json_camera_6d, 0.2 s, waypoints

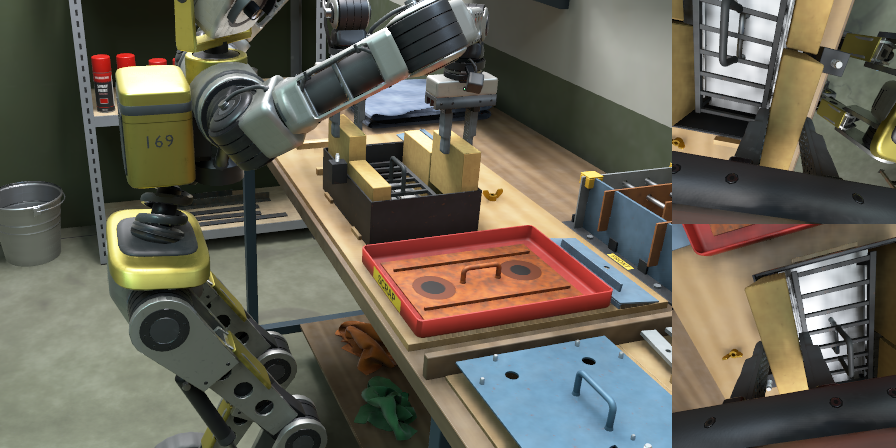R 208 -137 1348, -2 90 43, -95 11 -28, 32. L 20 -172 1414, -2 91 42, -95 11 -28, 32. Base. Camera 601, 2 -90 -43
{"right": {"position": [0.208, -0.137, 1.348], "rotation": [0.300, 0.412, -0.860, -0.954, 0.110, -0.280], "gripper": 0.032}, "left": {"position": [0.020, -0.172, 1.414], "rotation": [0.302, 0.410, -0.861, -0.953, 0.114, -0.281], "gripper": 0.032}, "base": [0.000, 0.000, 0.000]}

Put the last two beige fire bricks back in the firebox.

{"right": {"position": [0.209, -0.108, 1.361], "rotation": [0.301, 0.411, -0.860, -0.953, 0.109, -0.282], "gripper": 0.000}, "left": {"position": [0.017, -0.143, 1.428], "rotation": [0.303, 0.410, -0.860, -0.953, 0.114, -0.281], "gripper": 0.022}, "base": [0.000, 0.000, 0.000]}
